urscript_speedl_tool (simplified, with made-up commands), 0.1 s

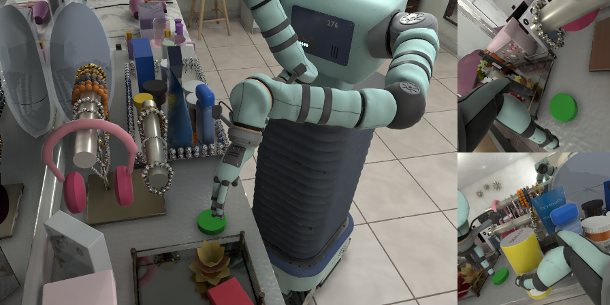R 63 529 745, -16 37 -91, -98 0 18, 42, tips 13 12 104, 17 66 105, 3 68 105. L 13 570 558, 1 100 1, 38 -1 92, 78, tips 13 6 104, 18 -85 106, 3 -85 105. Camera 648, 2 63 77, 100 -3 0

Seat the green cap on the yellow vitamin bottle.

right: speedl(in_tool([0.000, 0.000, 0.000, 0.00, 0.00, 0.00]), a=5)
right: rq_move(168)
right: set_thumb([0.000, 0.000, 0.000])
right: set_index([0.000, 0.000, 0.000])
right: set_middle([0.000, 0.000, 0.000])
left: speedl(in_tool([0.079, -0.041, 0.072, 0.02, -0.02, -0.12]), a=5)
left: rq_move(8)
left: set_thumb([0.000, 0.000, 0.000])
left: set_index([0.000, 0.000, 0.000])
left: set_middle([0.000, 0.000, 0.000])
